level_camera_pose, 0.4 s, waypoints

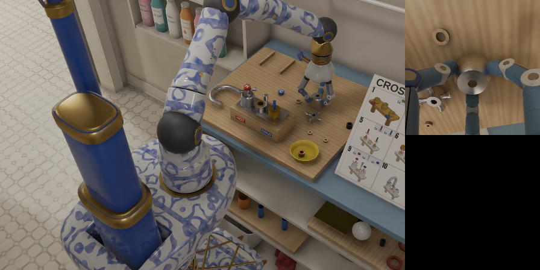R 269 1008 1153, 0 100 0, 100 0 5, 40, tips 0 -28 146, 24 14 146, -24 14 146. Base. Camera 1799, -7 70 71, 99 10 0
R567752538500600500600500505040t500500500i500500500m500500500 B500500500

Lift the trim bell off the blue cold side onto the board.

R567752538500600500600500505048t500497500i504503500m495502500
